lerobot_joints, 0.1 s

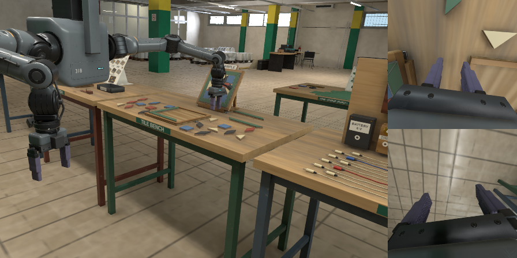R joints -24 100 8 122 -71 0 125, 331 -450 55, 0 0 -100, 0 100 0, 94. L joints 104 68 -121 67 -75 12 -115, 461 618 56, 0 0 -100, -40 -92 0, 40. Torso joints 403. Base. Camera 1046 -1033 460, -38 87 -30, 91 41 5
{"right_j1.pos": -24.0, "right_j2.pos": 100.3, "right_j3.pos": 8.2, "right_j4.pos": 122.1, "right_j5.pos": -71.3, "right_j6.pos": -0.4, "right_j7.pos": 124.9, "right_grip.pos": 100, "left_j1.pos": 104.0, "left_j2.pos": 68.3, "left_j3.pos": -121.2, "left_j4.pos": 66.9, "left_j5.pos": -75.0, "left_j6.pos": 12.1, "left_j7.pos": -114.9, "left_grip.pos": 42, "t1.pos": 403.1, "forward.pos": 0.0, "left.pos": 0.0, "turn_left.pos": 0.0}

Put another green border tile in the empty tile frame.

{"right_j1.pos": -24.0, "right_j2.pos": 100.4, "right_j3.pos": 8.2, "right_j4.pos": 122.0, "right_j5.pos": -71.3, "right_j6.pos": -0.4, "right_j7.pos": 124.9, "right_grip.pos": 100, "left_j1.pos": 104.0, "left_j2.pos": 68.3, "left_j3.pos": -121.3, "left_j4.pos": 66.9, "left_j5.pos": -75.1, "left_j6.pos": 12.1, "left_j7.pos": -114.9, "left_grip.pos": 42, "t1.pos": 403.1, "forward.pos": 54.3, "left.pos": -19.7, "turn_left.pos": 0.0}
